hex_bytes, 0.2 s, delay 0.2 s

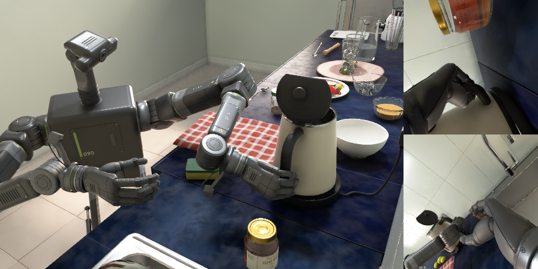R -147 453 641, 89 4 45, 45 0 -90, 64, tips 15 7 125, 21 86 126, 4 87 125, -12 87 122, -28 89 109. L 193 569 698, 83 44 34, -38 0 93, 0, tips 11 -32 122, 21 -52 126, 4 -42 122, -13 -47 122, -26 -49 108. Camera 654, -3 50 87, 100 5 0

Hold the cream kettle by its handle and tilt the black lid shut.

7FB80D7D47FC8008005408008008008008008008008008008008008008008008008658197268787FA83EFFF800800800800800800800800800800800800800800800
